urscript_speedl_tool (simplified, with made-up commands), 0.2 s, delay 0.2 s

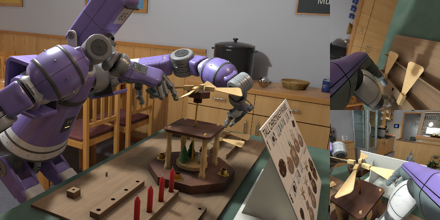R -6 208 935, 31 83 45, 94 -22 -25, 59, tips 15 -4 124, 15 97 125, 6 43 75, -10 41 66. L 277 375 1293, -40 86 31, -70 -7 -72, 12, tips 15 -28 124, 15 -67 126, 6 -43 74, -10 -40 66. Base. Camera 485, 2 25 97, 100 -6 0

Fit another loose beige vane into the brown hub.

right: speedl(in_tool([0.000, 0.000, 0.000, 0.00, 0.00, 0.00]), a=5)
right: rq_move(98)
right: set_thumb([0.000, 0.000, 0.000])
right: set_index([0.000, 0.000, 0.000])
right: set_middle([0.000, 0.000, 0.000])
right: set_ring([0.000, 0.000, 0.000])
left: speedl(in_tool([0.011, -0.004, 0.052, -0.21, -0.08, -0.30]), a=5)
left: rq_move(222)
left: set_thumb([0.000, 0.000, 0.000])
left: set_index([0.000, 0.000, 0.000])
left: set_middle([0.000, 0.000, 0.000])
left: set_ring([0.000, 0.000, 0.000])
set_base([0.000, 0.000, 0.00])
